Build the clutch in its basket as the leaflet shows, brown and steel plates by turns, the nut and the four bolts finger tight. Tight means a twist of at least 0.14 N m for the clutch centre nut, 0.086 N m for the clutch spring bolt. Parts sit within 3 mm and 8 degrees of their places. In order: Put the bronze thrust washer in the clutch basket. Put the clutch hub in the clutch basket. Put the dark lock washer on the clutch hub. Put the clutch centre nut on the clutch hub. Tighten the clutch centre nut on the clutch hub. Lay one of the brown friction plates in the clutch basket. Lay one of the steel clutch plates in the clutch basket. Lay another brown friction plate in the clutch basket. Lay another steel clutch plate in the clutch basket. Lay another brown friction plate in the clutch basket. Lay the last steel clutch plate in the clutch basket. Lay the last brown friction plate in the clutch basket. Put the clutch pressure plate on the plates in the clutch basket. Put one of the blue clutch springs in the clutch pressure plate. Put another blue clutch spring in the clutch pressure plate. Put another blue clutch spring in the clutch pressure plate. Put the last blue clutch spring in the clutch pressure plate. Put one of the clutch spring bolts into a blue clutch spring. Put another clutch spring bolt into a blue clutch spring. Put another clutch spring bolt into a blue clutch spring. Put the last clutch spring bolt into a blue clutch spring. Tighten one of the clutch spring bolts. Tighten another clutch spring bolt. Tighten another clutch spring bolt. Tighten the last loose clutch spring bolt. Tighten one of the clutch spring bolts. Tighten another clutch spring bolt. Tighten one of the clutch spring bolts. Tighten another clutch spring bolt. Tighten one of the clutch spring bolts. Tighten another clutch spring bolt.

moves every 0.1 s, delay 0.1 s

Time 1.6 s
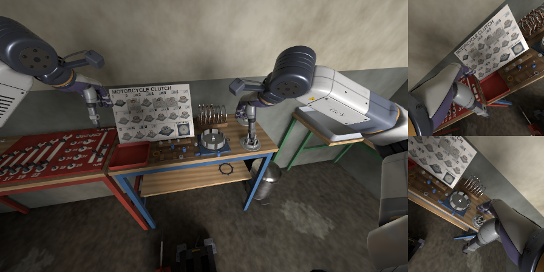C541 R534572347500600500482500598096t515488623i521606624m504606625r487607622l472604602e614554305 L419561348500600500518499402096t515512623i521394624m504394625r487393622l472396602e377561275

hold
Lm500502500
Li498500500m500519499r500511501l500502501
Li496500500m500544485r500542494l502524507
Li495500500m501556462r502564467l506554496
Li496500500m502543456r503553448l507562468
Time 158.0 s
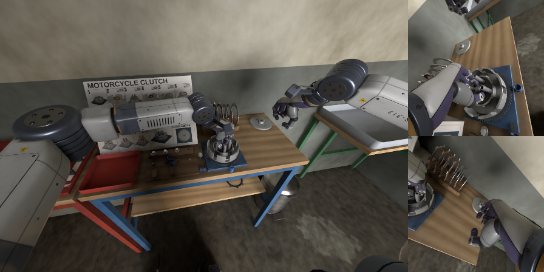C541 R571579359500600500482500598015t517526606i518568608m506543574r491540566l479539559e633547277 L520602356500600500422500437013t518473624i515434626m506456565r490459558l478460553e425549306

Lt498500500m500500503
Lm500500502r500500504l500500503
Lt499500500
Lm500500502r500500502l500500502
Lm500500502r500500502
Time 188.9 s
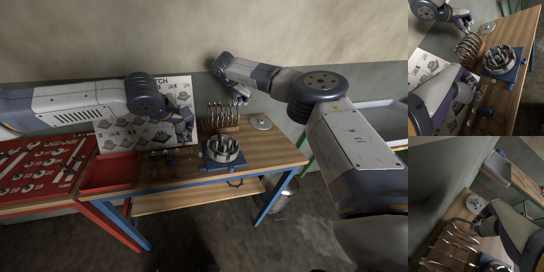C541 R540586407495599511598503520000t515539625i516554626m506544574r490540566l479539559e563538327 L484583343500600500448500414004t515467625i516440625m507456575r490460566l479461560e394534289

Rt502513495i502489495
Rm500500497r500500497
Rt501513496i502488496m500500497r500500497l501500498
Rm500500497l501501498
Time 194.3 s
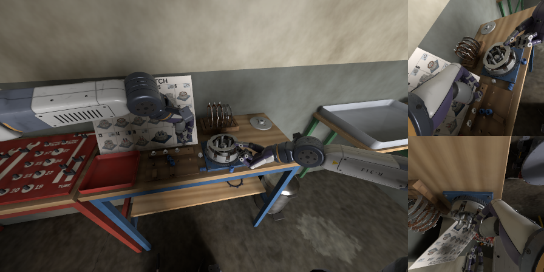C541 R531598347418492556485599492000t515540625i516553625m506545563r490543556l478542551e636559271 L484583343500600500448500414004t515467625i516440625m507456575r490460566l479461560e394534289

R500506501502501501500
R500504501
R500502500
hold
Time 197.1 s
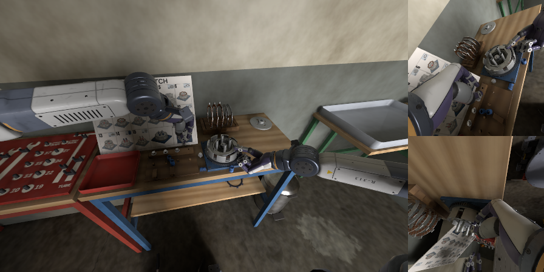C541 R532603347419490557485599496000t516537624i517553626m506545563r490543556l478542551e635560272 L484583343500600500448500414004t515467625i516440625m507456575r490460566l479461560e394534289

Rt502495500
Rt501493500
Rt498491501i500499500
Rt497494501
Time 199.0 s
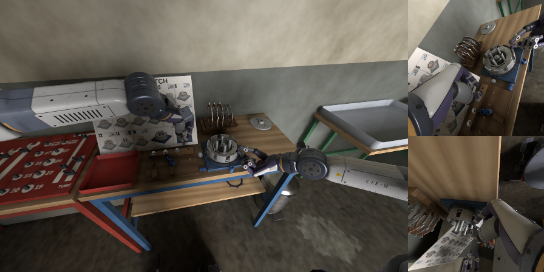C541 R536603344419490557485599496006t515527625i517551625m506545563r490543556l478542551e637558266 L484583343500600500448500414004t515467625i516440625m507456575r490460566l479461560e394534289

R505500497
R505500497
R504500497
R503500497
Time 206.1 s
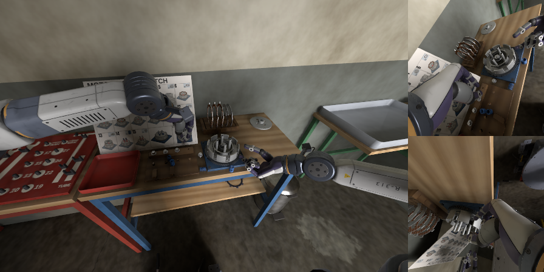C541 R539602342419489557485599497042t515503625i515576627m506543573r490540562l478539558e638557263 L484582343499600501448500414002t515466625i516441625m507456575r490460566l479461560e394542291

Rt500485498i501531496m500500501r500500502
Ri501529494r500500502
Ri502529493r500500502
R501507500i502530491r500500502
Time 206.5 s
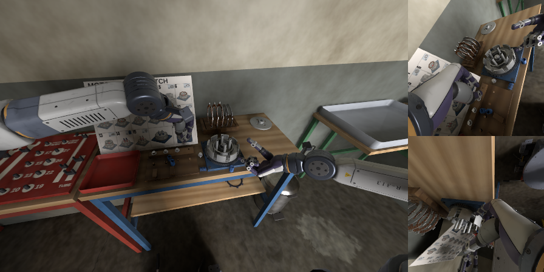C541 R539601343419489557485599497062t515488623i515587628m506543574r490540565l478539559e638557263 L484582343499600501448500414002t515466625i516441625m507456575r490460566l479461560e394542291

Ri502533489
R501506500t500517501i500505497
R502503500i500502497 L500501502
R502498500499500498500t500515501i499500498
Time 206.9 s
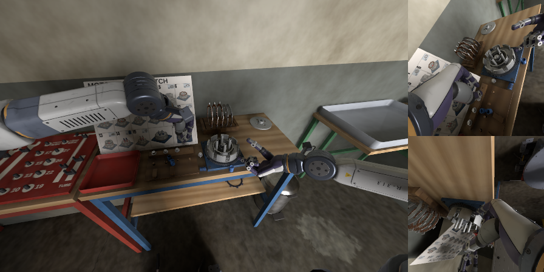C541 R539601343419489557484599497054t515496624i516586627m506543574r490540566l478539559e638557263 L484582343499600501448500414002t515466625i516441625m507456575r490460566l479461560e394542291

R502491501499499497500t500512500i500496499
R498485506500498492500t500512500i500490499
R493482515500497485500t500511500i500490500
R487483523500495478500t500510500i500488500
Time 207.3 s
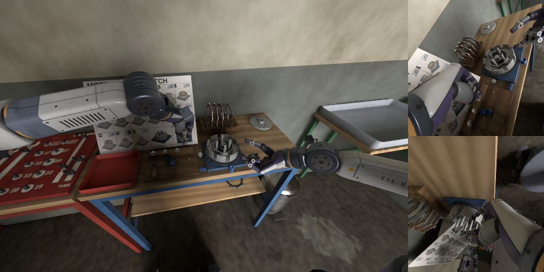C541 R538596344417496555493600496034t515512624i515579625m506543574r490540566l478539559e638557262 L484582343499600501448500414002t515466625i516441625m507456575r490460566l479461560e394542291

R484484530500494473500t500509500i500488500
R483484534501494471500t500509500i501487500
R480483534501494470500t500509500i500494500e465489566 Le500499500
R479483533501494469500t500510500i500494500
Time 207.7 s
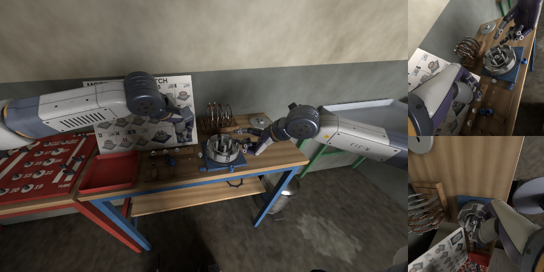C541 R532591355417528548531595498016t515523624i515565626m506543574r490540566l478539559e631557282 L484583343499600501448500414002t515466625i516441625m507456575r490460566l479461560e394542291

R479482532500494469500t500502499i500496499
R479484532500494469500t500505498i501490497m500500498r500500498l501500499
R478485532500494469500t500500499i500498500m500500501r500500501l501500500
R477485532500494469500t500506499i500496499m500500499r500500499l500500499
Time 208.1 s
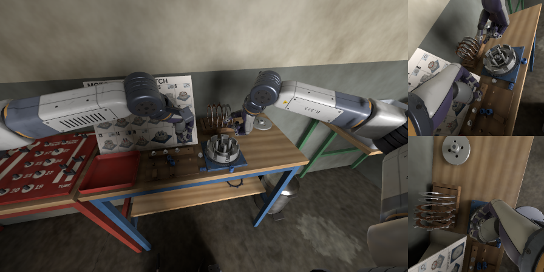C541 R524585369433562541569572503006t515530623i516557624m506543573r490540565l479539559e612549307 L484583343499600501448500414002t515466625i516441625m507456575r490460566l479461560e394542291

R477485531500493470500t501509498i501494498m500500497r500501498l500500498e436470533
R477485532501493469500t500501501i500503500m500500501r500500501l500500501
R478486532501493469500t500497501i500503501m500500501r500500501l500500501
R478489531500494470500t500499500i500500501m500500501r500500501l500500501
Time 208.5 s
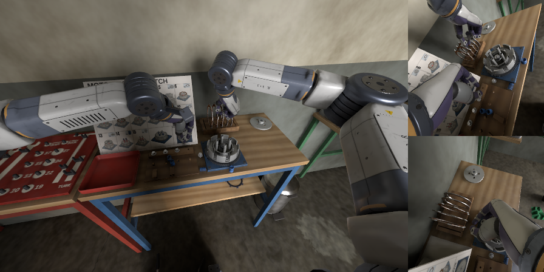C541 R515579384466587536594531513002t515533623i516558624m506543574r490540566l479539559e578535324 L484583343499600501448500414002t515466625i516441625m507456575r490460566l479461560e394542291

R479492530500494472500t500499501i500502501m500500501r500500501
R484497523501495479500t500506499i500496499m500500499r500500499l500500499
R492505514501498489500t499499501i499505501m500500501r500500501l501500500
R498508507
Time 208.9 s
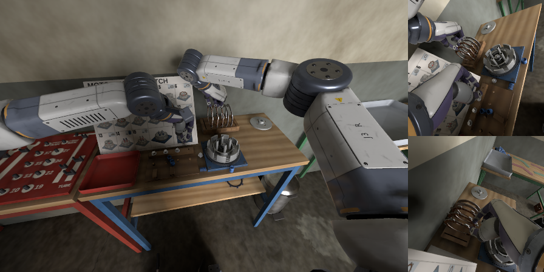C541 R509578393491593535598503519000t515535623i516556624m506543573r490540565l478539559e558532326 L484583343499600501448500414002t515466625i516441625m507456575r490460566l479461560e394542291

hold
R500502501500499500500
hold
hold
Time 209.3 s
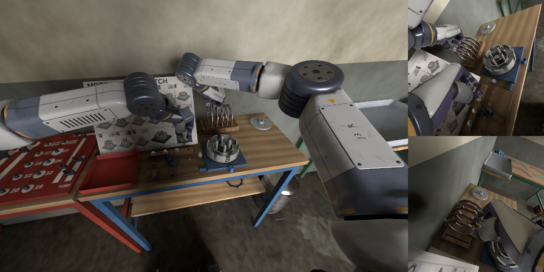C541 R509579394491593535598502519004t515533624i516561625m506544574r490540566l479539559e557533326 L484583343499600501448500414002t515466625i516441625m507456575r490460566l479461560e394542291

hold
hold
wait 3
R499503501501501500500
R497505502501502500500
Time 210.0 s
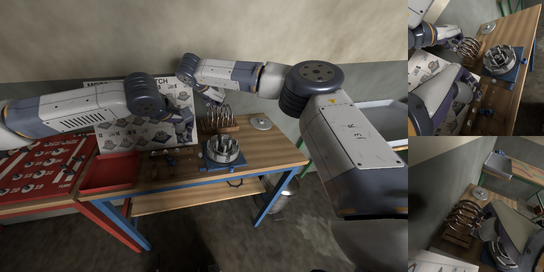C541 R509579394491593535598502519004t515533624i516561625m506544574r490540566l479539559e556533326 L484583343499600501448500414002t515466625i516441625m507456575r490460566l479461560e394542291

R497507503
R499507503
R500507503
R500506503
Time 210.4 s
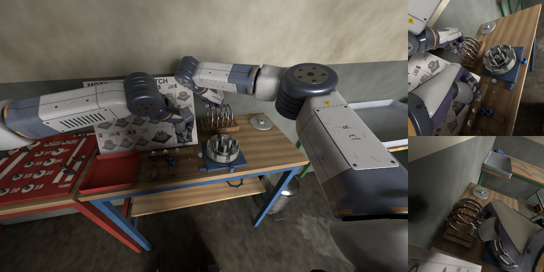C541 R508582395492593536598502517004t515533624i516561625m506544574r490540566l479539559e555535327 L484583343499600501448500414002t515466625i516441625m507456575r490460566l479461560e394542291

R499505502
R499504501
hold
hold
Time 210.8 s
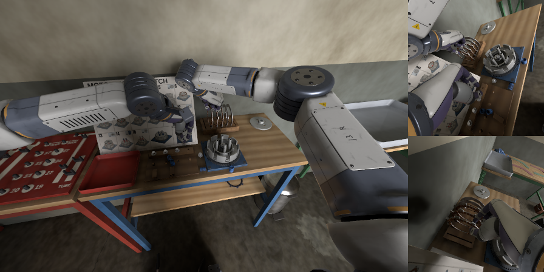C541 R508584396492593536598502517004t515533624i516561625m506544574r490540566l479539559e554536327 L484583343499600501448500414002t515466625i516441625m507456575r490460566l479461560e394542291

hold
R501500501t500504500i500495500
hold
R502500500t500504500i500494500
Rt500504500i501494500
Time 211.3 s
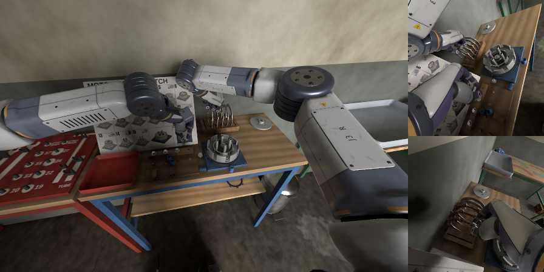C541 R508584396492593536598502517000t515536624i516557626m506544574r490540566l479539559e554536327 L484583343499600501448500414002t515466625i516441625m507456575r490460566l479461560e394542291

R501500500t500504500i501494499
Ri501495499
Rt500501500
Rt501505498i501493498m500500499r500500499l500500499
Rt501510496i502489496m500500497r500500497l500500497
hold
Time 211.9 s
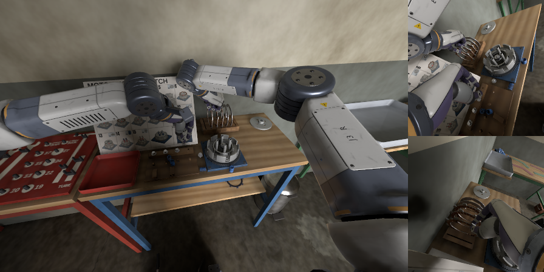C541 R509584396492593536598502517000t515538624i517552626m506544574r490540566l479539559e555536327 L484583343499600501448500414002t515466625i516441625m507456575r490460566l479461560e394542291

Rm500500497r500500497
R500497500t501510497m500500497r500500497l501501498
R500492500m500500497l501501498
R500486500m500500497r500500497l501501498
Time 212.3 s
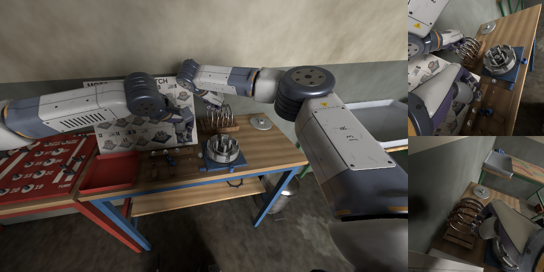C541 R509583396492593536598502517000t515538624i517552626m506544569r490540561l479540555e555535327 L484583343499600501448500414002t515466625i516441625m507456575r490460566l479461560e394542291

R500481500m500500497r500500497l500500498
R503478494501501502500
R507478485503503506500m500500497r500501497l500500498e519481494
R513482475504505511500e536478490
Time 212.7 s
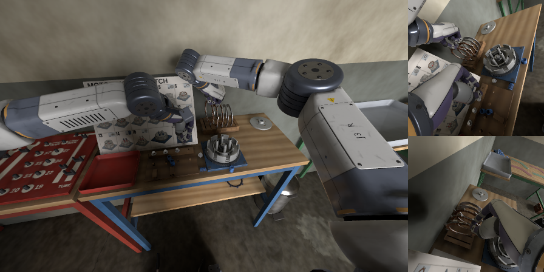C541 R510574393489592538599505516000t515539624i517552626m506544566r491540559l479540553e558530325 L484583343499600501448500414002t515466625i516441625m507456575r490460566l479461560e394542291

R518487466505507517500m500500497l500501498
R519493465505508523500
R517498471505508526500t502510497m500501498r499501499
R514501476504507527500
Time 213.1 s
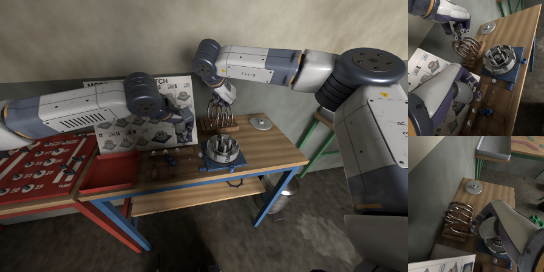C541 R515570382471584546595529508000t515539624i517552626m507544564r491541557l479541551e574527322 L484583343499600501448500414002t515466625i516441625m507456575r490460566l479461560e394542291

R512502478504506527500
R512503478504506528500r500502499l500501500
R513502478503506527500
R513503479502504527500
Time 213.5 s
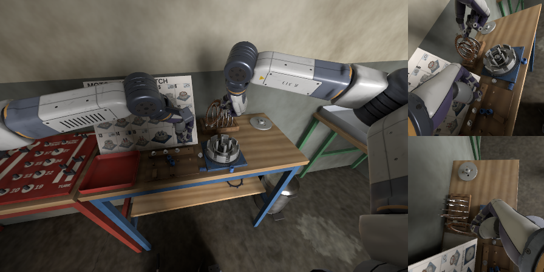C541 R520570372444561556574567502000t515539624i517552626m506545563r490543556l478542551e601536313 L484583343499600501448500414002t515466625i516441625m507456575r490460566l479461560e394542291

R512503480501503528500
R511504479500502528500
R511504479499501528500
R511505479499500528500
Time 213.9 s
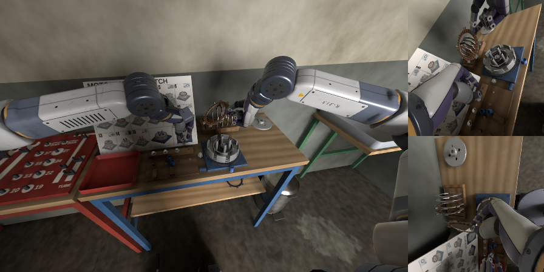C541 R524571363427534559542591500000t515539624i517552626m506545563r490543556l478542551e619547299 L484583343499600501448500414002t515466625i516441625m507456575r490460566l479461560e394542291

R511508480499500527500
R512517478499499524500
R512529477498498520500
R512539476498498516500
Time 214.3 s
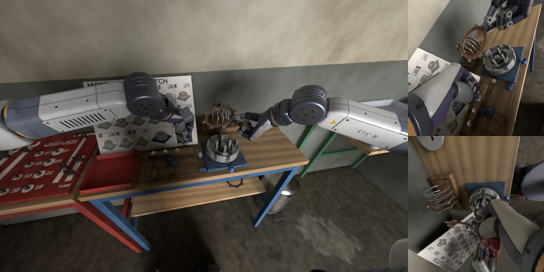C541 R528575355419511558512599498000t515539624i517552626m506545563r490543556l478542551e629553286 L484583343499600501448500414002t515466625i516441625m507456575r490460566l479461560e394542291

R511545477498498513500
R509543481498498509500t503510497
R506536487498499506500
R503525494499499503500
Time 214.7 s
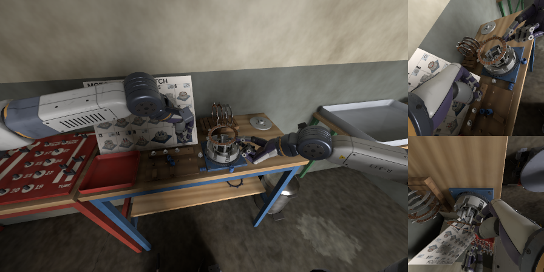C541 R533593346417498556494600495000t515539624i517552626m506545563r490543556l478542551e636558270 L484583343499600501448500414002t515466625i516441625m507456575r490460566l479461560e394542291

R501516498
R500509500
hold
R500501500
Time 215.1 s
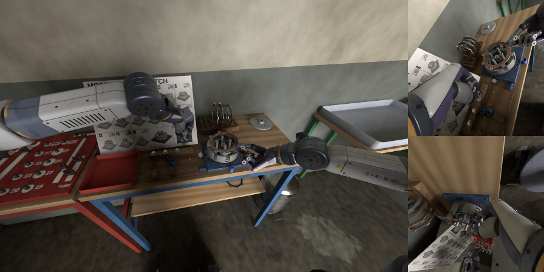C541 R533598345417497556493600494000t516539624i517552626m506545563r490543556l478542551e636558269 L484583343499600501448500414002t515466625i516441625m507456575r490460566l479461560e394542291

hold
hold
hold
R500501500
R500502500499501501500
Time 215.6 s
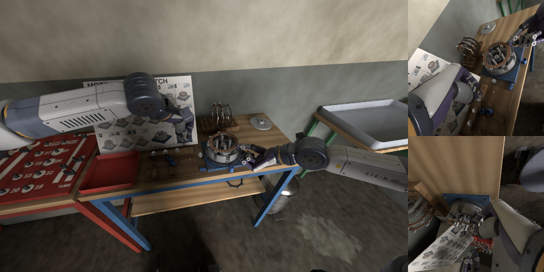C541 R533598345417497556493600494000t516539624i517552626m506545563r490543556l478542551e636558269 L484583343499600501448500414002t515466625i516441625m507456575r490460566l479461560e394542291

R501504500497501502500
R501505500497501502500
R500506500497501501500
R500506499498501499500
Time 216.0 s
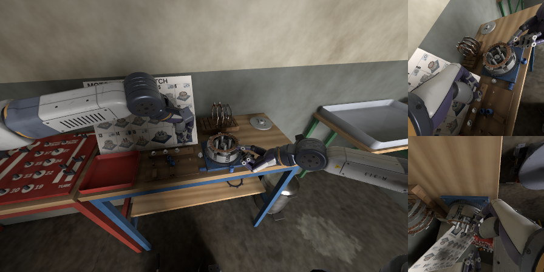C541 R533600345418497557491599491000t516539624i517552626m506545563r490543556l478542551e636558269 L484583343499600501448500414002t515466625i516441625m507456575r490460566l479461560e394542291

R500506500498500498500t503511496
R500506500498500497500
R500505500
R500504500499500499500
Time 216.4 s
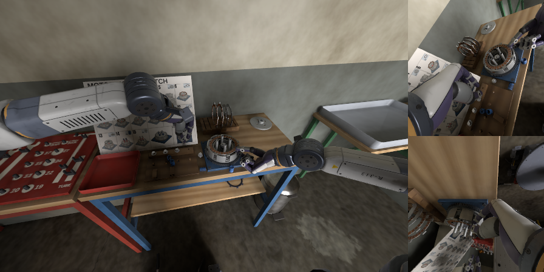C541 R533603345418502557494599488000t516539624i517552626m506545563r490543556l478542551e636559271 L484583343499600501448500414002t515466625i516441625m507456575r490460566l479461560e394542291

Ri501491497
hold
hold
hold
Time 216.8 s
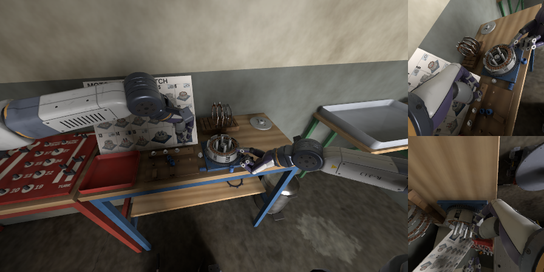C541 R533603345418502557494599488000t516539624i517552626m506545563r490543556l478542551e636559271 L484583343499600501448500414002t515466625i516441625m507456575r490460566l479461560e394542291

hold
Rt501505498i500495498
Rt499500500i500499500
R502500500t500498500i500502500
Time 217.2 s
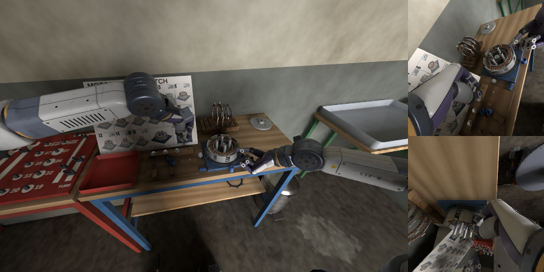C541 R533603345418502557494599488000t516538624i517552626m506545563r490543556l478542551e636559271 L484583343499600501448500414002t515466625i516441625m507456575r490460566l479461560e394542291

R503499499t500496500i500505500
R505499498t500494500i499509500m500499503r500499502l500499501
R505500497i499509499m500499506r500500504l500500503
R505500497t500498500i499505500m500499505r500499504l500499503
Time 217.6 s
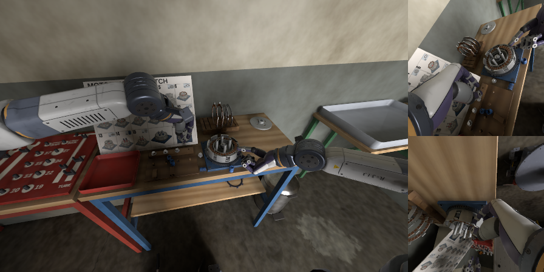C541 R535603345418502557494599488003t515533624i517558626m507544564r490543557l478541551e636559270 L484583343499600501448500414002t515466625i516441625m507456575r490460566l479461560e394542291

R504500497t500501500m500500507r500498507l501498506
R504499497r500498505
R504500497t500501500m500500505r500500503l500500503
R504500497r500500502l500500502
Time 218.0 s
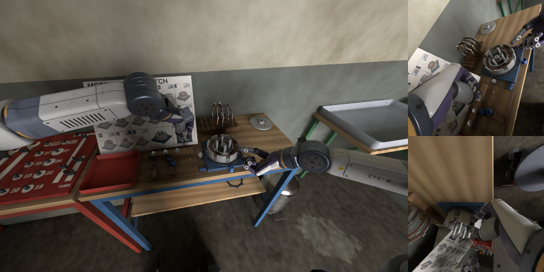C541 R537603344418502557494599488005t515533624i516562626m507544572r490541564l479539558e637558267 L484583343499600501448500414002t515466625i516441625m507456575r490460566l479461560e394542291

R504500497
R504499497
R505499497r500499501
R504500497m500500501
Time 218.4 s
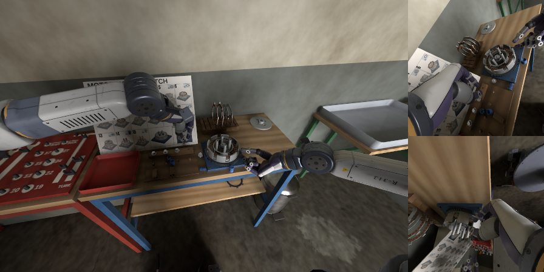C541 R539603342418502557494599488004t515533624i516561626m507543574r490541565l478539559e638557264 L484583343499600501448500414002t515466625i516441625m507456575r490460566l479461560e394542291

hold
hold
Rl500500501
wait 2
R501496500
R501493500500500499500
